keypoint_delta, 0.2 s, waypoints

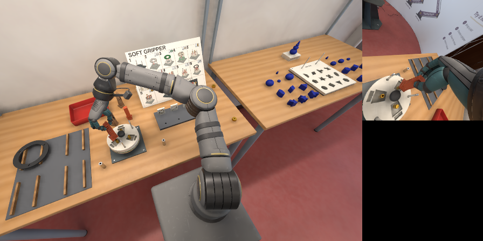R -285 472 325, -1 100 0, -62 0 -79, 14, tips 13 25 104, 18 52 105, 3 51 105. Base. Camera 662, 0 80 59, 100 0 0

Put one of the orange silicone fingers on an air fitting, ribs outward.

R500510498491500489509500511t501511496i499494498m500495498 B500501500
